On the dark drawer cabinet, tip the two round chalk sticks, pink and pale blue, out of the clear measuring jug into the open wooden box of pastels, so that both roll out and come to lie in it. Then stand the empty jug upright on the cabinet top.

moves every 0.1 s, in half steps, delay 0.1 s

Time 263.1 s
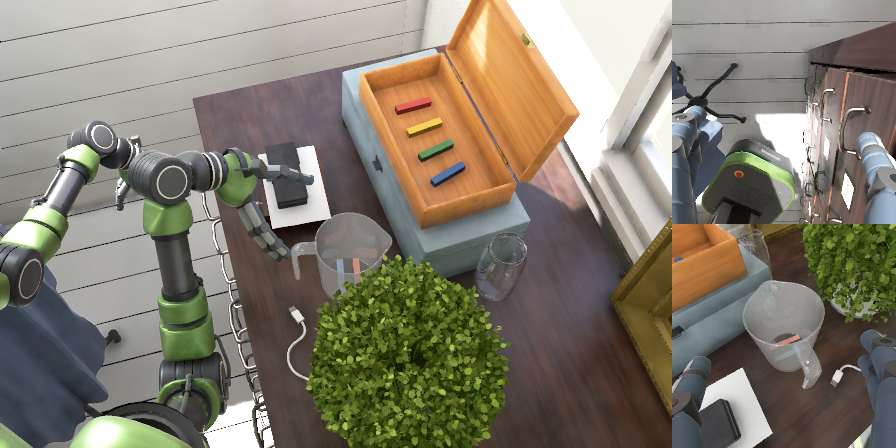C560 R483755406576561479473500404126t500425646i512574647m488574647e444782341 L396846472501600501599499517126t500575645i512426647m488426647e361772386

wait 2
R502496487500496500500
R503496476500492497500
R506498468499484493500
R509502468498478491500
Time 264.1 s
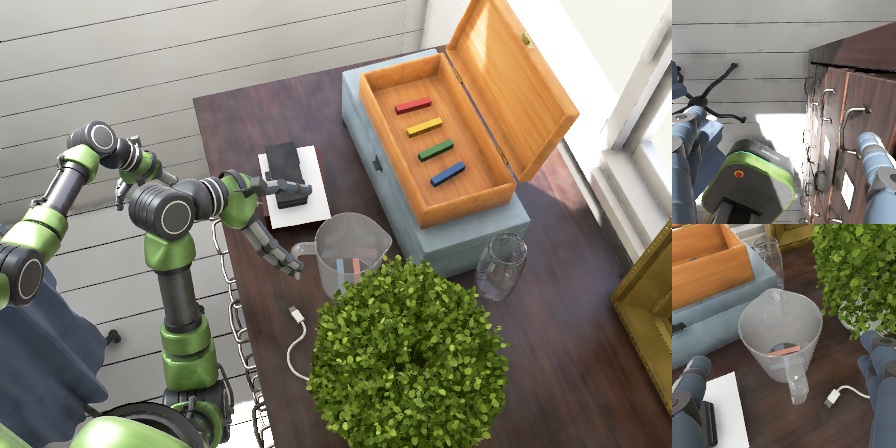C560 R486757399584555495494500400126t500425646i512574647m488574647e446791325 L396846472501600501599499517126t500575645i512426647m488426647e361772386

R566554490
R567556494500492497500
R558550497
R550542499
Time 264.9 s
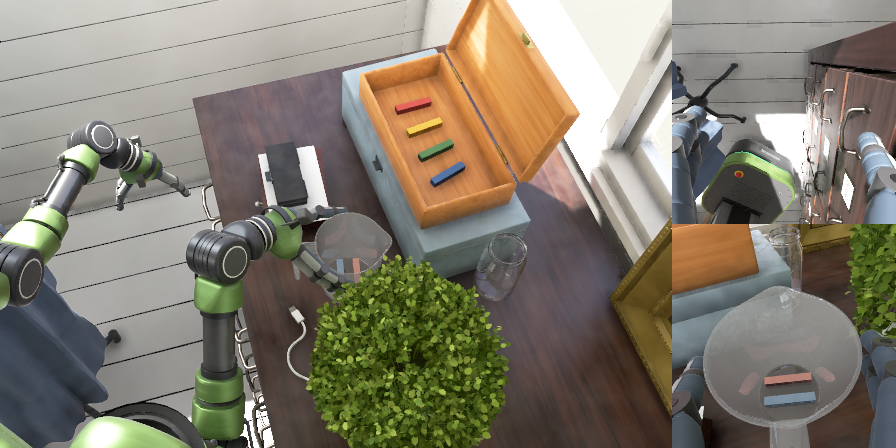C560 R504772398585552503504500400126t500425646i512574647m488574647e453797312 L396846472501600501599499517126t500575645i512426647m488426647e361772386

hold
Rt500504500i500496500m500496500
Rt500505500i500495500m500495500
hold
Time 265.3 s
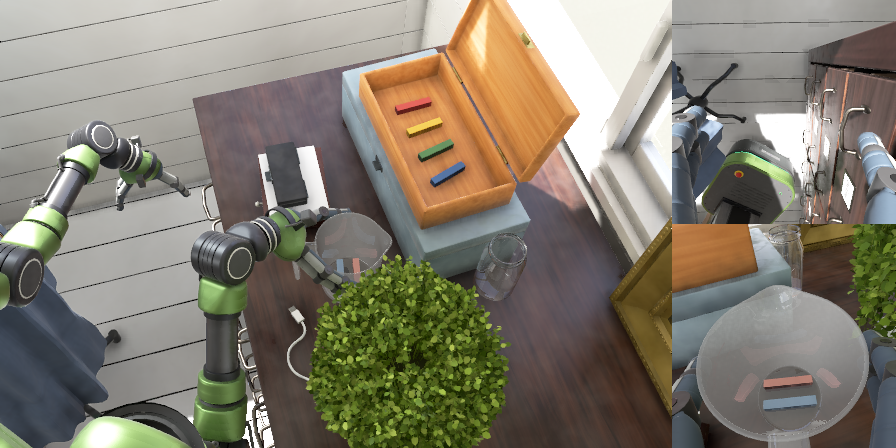C560 R505772398585552503504500400125t500428646i512570647m488570647e453797312 L396846472501600501599499517126t500575645i512426647m488426647e361772386

Rt500504500i500496500m500496500
Rt500504500i500496500m500496500
R500500497t500504500i500496500m500496500
Rt500504500i500496500m500496500
Rt500499500i500501500m500496500
Rm500496500
Rt500501500i500499500m500501500
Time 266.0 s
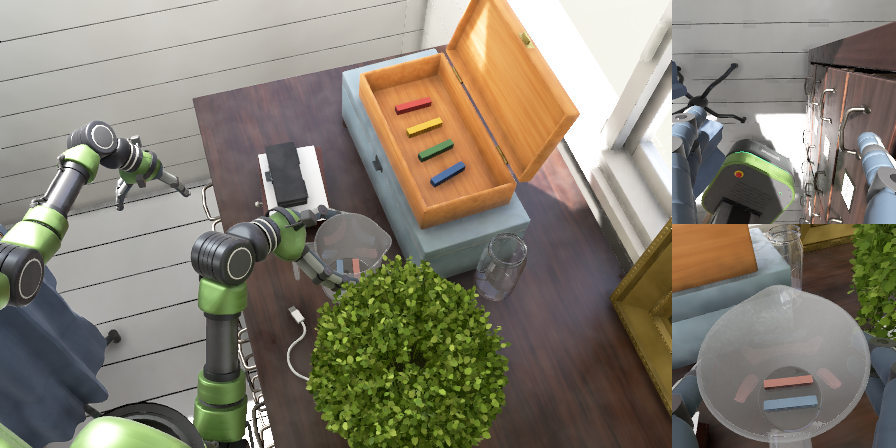C560 R505772398585552503504500400116t500432645i512567647m488562647e453797311 L396846472501600501599499517126t500575645i512426647m488426647e361772386

Rt500513502i500491501m500495501
Rt500523503i500483502m500487502
R499496498t500529502i500478502m500479502
R500488497i500478503m500479502
R500474497t500527502i500476503m500477502
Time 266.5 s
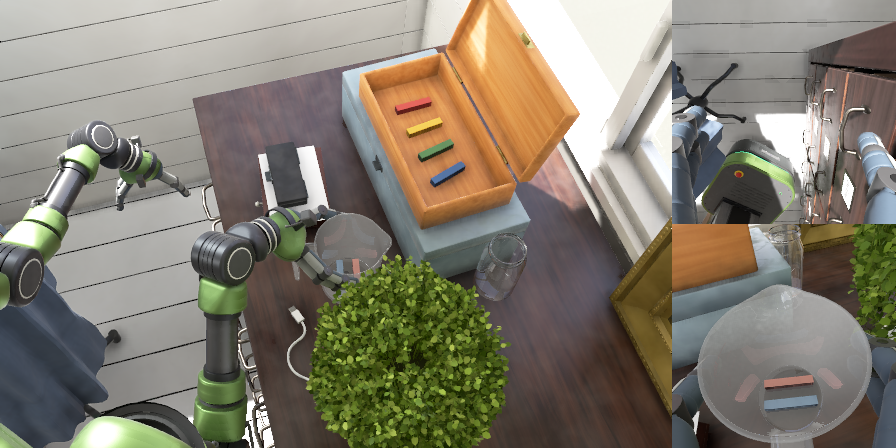C560 R504772398585552503504500400110t500437646i512565647m488562647e453797312 L396846472501600501599499517126t500575645i512426647m488426647e361772386

R500452497
R497432497
R495410497
R492396497
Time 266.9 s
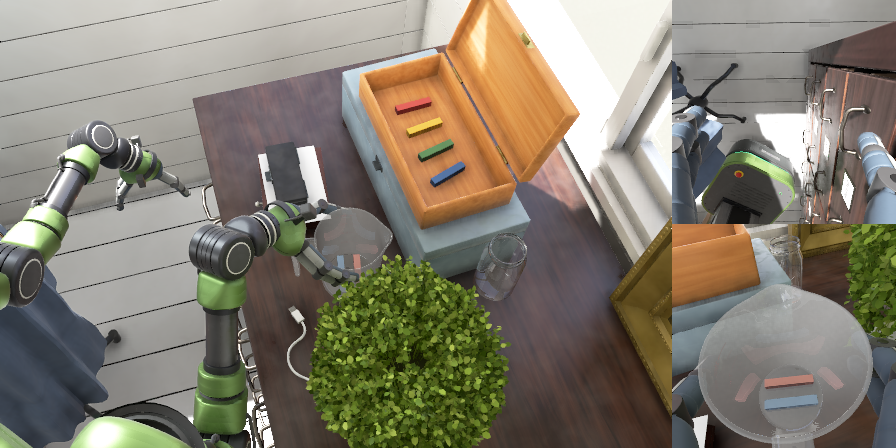C560 R504764398585552503504500400110t500437646i512565647m488562647e453794319 L396846472501600501599499517126t500575645i512426647m488426647e361772386

R492396497
R493408495
R493430495
R495448494
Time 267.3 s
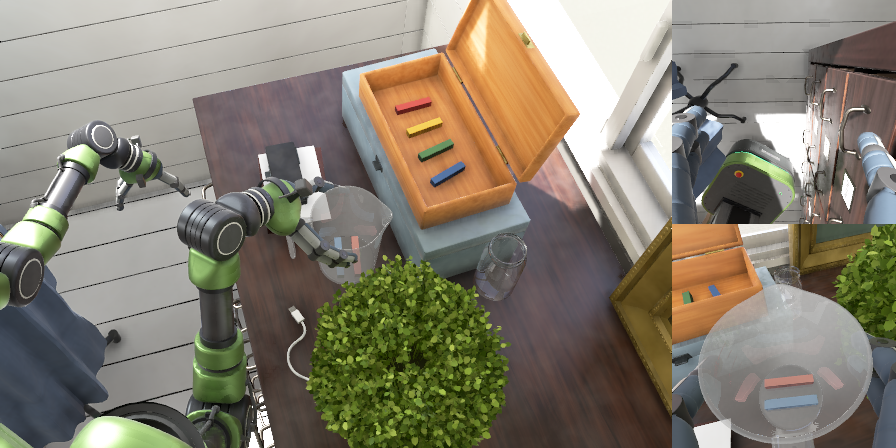C560 R503747398585552503504500400110t500437646i512565647m488562647e454788331 L396846472501600501599499517126t500575645i512426647m488426647e361772386

R496470495
hold
hold
hold
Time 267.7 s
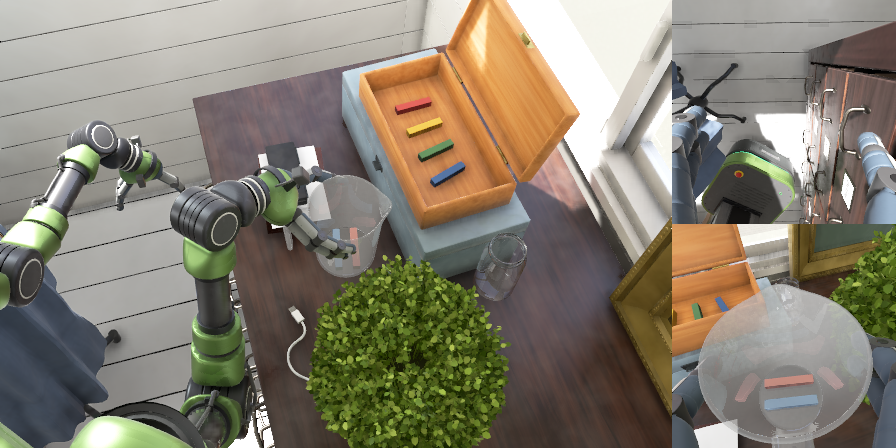C560 R503742398585552503504500400110t500437646i512565647m488562647e453787334 L396846472501600501599499517126t500575645i512426647m488426647e361772386

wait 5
R502490506493498498500
R505480514485494495500
R507468523476490491500
R508460530469488490500
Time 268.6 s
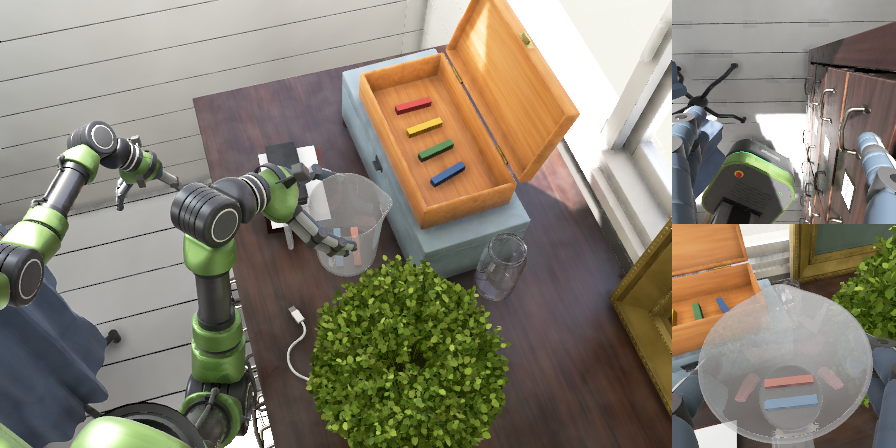C560 R503740400586550502506494400110t500437646i512565647m488562647e454784338 L396846472501600501599499517126t500575645i512426647m488426647e361772386

R512454538465486488500
R514448543463484488500
R517446549460484488500
R521444554460482488500
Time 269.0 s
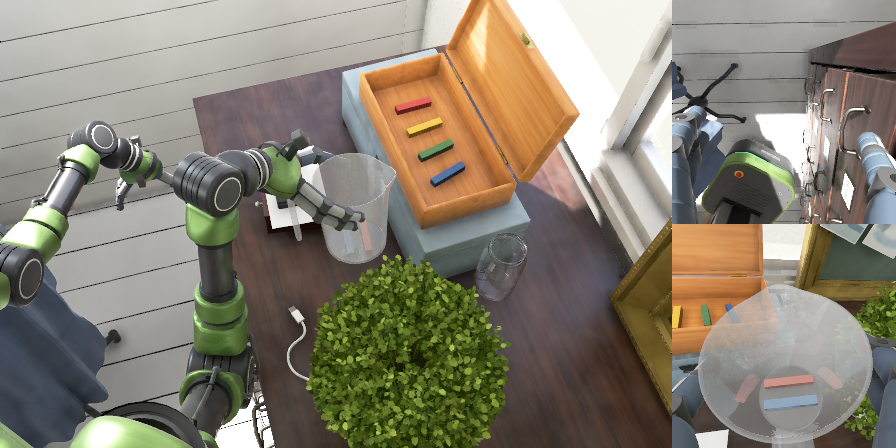C560 R505732407590544499513473405110t500437646i512565647m488562647e455776349 L396846472501600501599499517126t500575645i512426647m488426647e361772386

R523446557461482489500
R526448560461482489500
R527454561462484491500
R531460563462484491500
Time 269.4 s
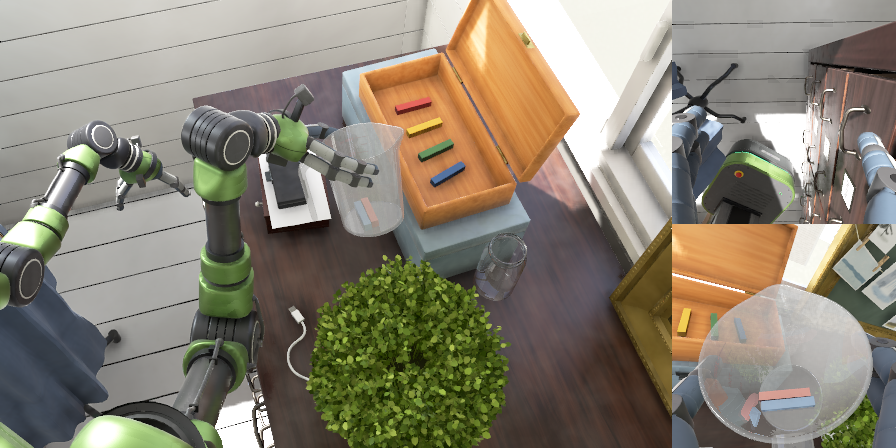C560 R510723417593538499519449416110t500437646i512565647m488562647e458765359 L396846472501600501599499517126t500575645i512426647m488426647e361772386

R534468563465482494500
R537476566463482495500
R540486566465482496500
R543496566465482496500
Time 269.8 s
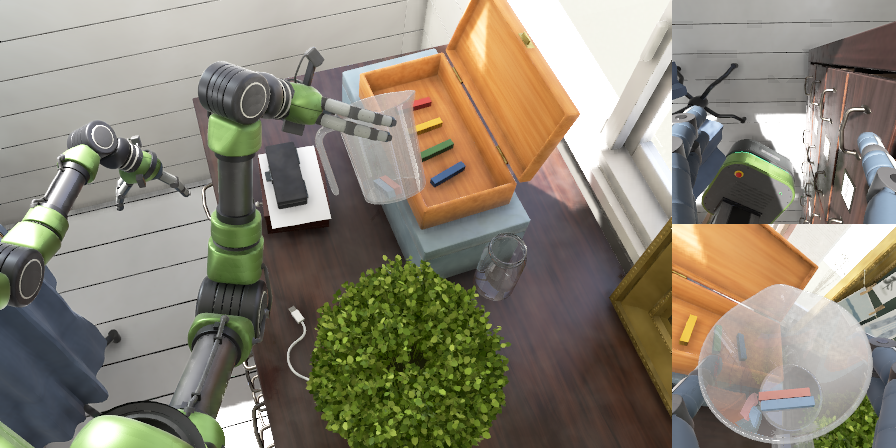C560 R516718429594534500524431432110t500437646i512565647m488562647e461754366 L396846472501600501599499517126t500575645i512426647m488426647e361772386

R546508564466482498500
R547518562466482498500
R549526561466482498500
R547532560466480498500
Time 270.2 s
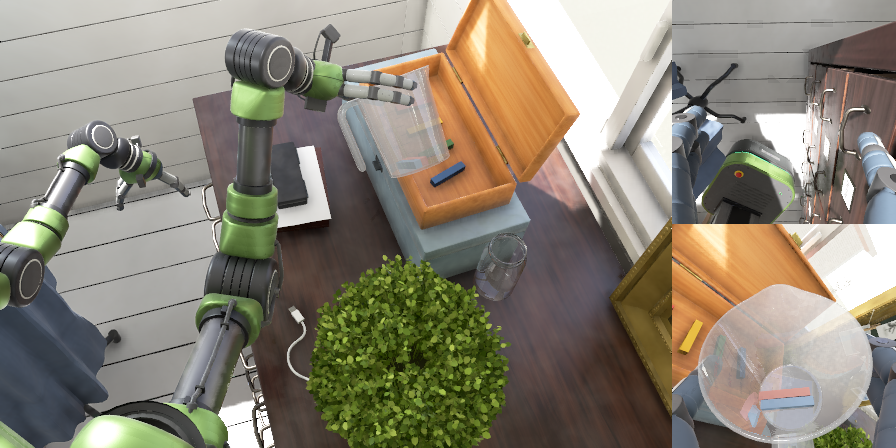C560 R524720441595532502529418451110t500437646i512565647m488562647e466746370 L396846472501600501599499517126t500575645i512426647m488426647e361772386

R546534558465480496500
R545538557465480496500
R542540554465480496500
R539540551463478495500
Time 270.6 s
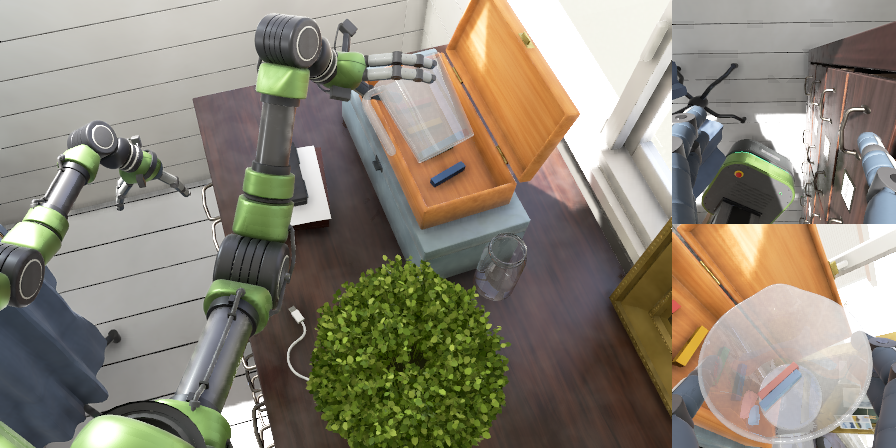C560 R532727452595531506532409473110t500437646i512564647m488562647e470738372 L396846472501600501599499517126t500575645i512426647m488426647e361772386

R535538546464478492500
R529534541465478491500
R520528535465480488500
R514520528466480485500
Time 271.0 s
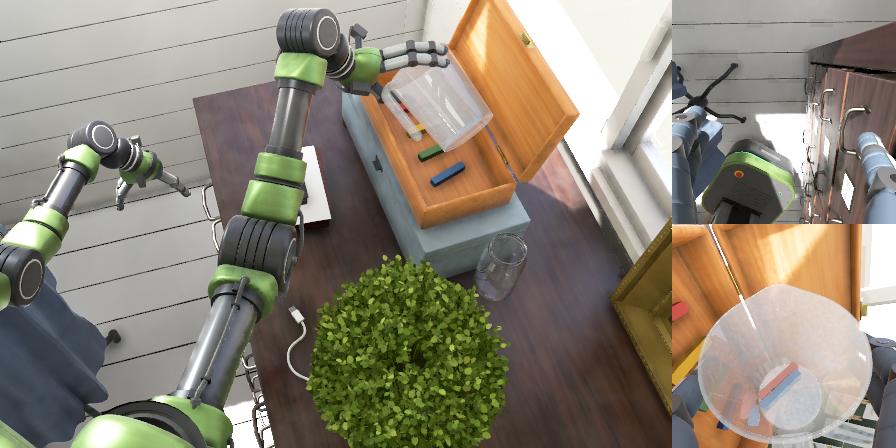C560 R538734461595529512530405498110t500437646i512564647m488562647e472729375 L396846472501600501599499517126t500575645i512426647m488426647e361772386

R504510520467482481500
R496502514469482477500
R491498508472484474500
R490496506473484473500
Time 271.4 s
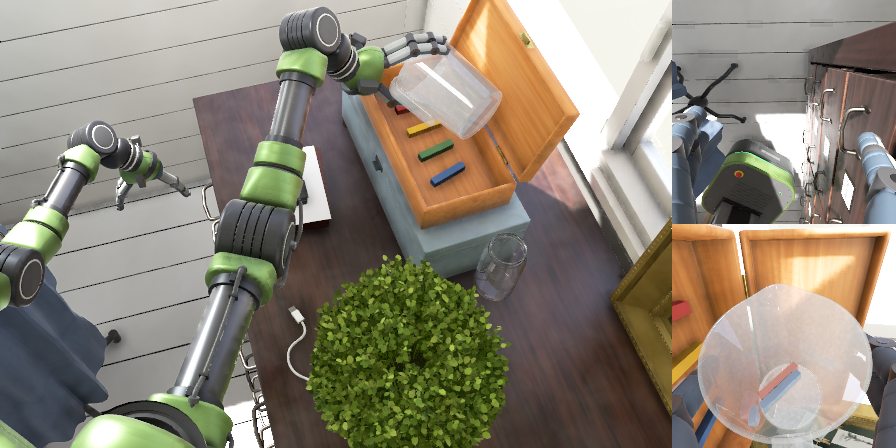C560 R540736466596521517517403519110t500437646i512564647m488562647e470724376 L396846472501600501599499517126t500575645i512426647m488426647e361772386

R488498505473486473500
R488496505475484471500
R487498503475484471500
R487500503476484470500t500526502i500475503m500478502
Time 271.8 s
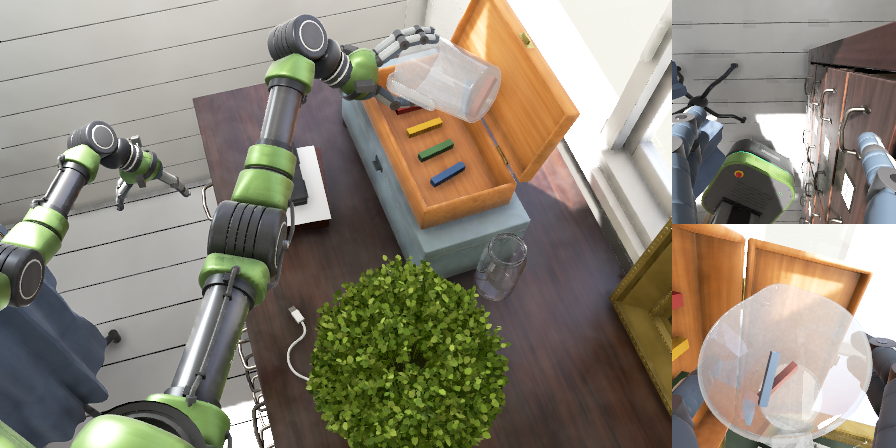C560 R538735468597508524499406535110t500437646i512564647m488562647e467728376 L396846472501600501599499517126t500575645i512426647m488426647e361772386

R487500503476486470500
R487504503478486469500
R489502502482488473500
R492502499486490481500
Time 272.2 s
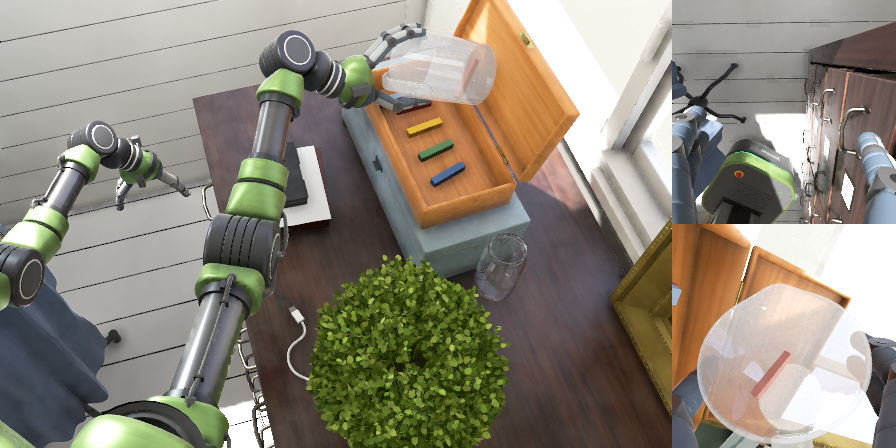C560 R536736470594495532479414547110t500436646i512564647m488562647e465735374 L396846472501600501599499517126t500575645i512426647m488426647e361772386

hold
R498498494498498494500
hold
hold
